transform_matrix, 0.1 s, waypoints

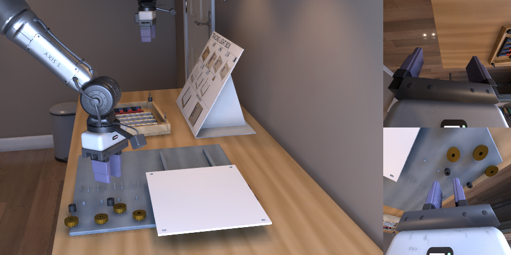R 305 -614 83, 0 0 -100, -38 -93 0, 27. L 223 405 230, 0 0 -100, 0 -100 0, 94. Base. Camera 595 -1625 521, -10 95 -31, 100 9 -3
right matrix: 0.925 -0.380 0.000 0.305 -0.380 -0.925 0.003 -0.614 -0.001 -0.003 -1.000 0.083; gripper: 0.027
left matrix: 1.000 0.005 -0.001 0.223 0.005 -1.000 0.003 0.405 -0.001 -0.003 -1.000 0.230; gripper: 0.094
base: 0.000 0.000 0.000

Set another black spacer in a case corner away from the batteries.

right matrix: 0.926 -0.378 0.000 0.305 -0.378 -0.926 -0.001 -0.616 0.000 0.001 -1.000 0.072
left matrix: 1.000 0.004 0.003 0.223 0.004 -1.000 -0.004 0.405 0.003 0.004 -1.000 0.230
